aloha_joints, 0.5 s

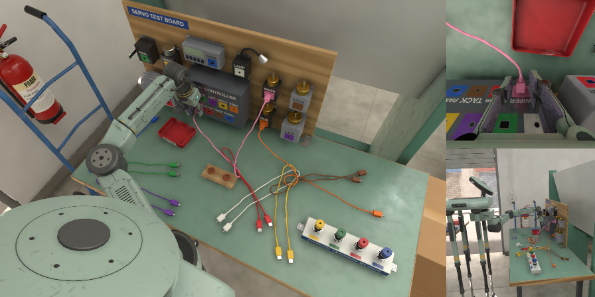R joints -70 99 84 79 -95 -84 -10, 794 297 86, 23 0 -97, -1 100 0, 32. Torso joints 598. Base. Camera 144 -228 1008, 48 30 -83, 45 -89 -6
[-1.221, 1.724, 1.469, 1.374, -1.661, -1.472, -0.175, 0.27, 0.598, 0.000, 0.000, 0.000]

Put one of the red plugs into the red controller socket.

[-1.370, 1.765, 1.403, 1.580, -1.732, -1.505, -0.151, 0.20, 0.598, 0.000, 0.000, 0.000]
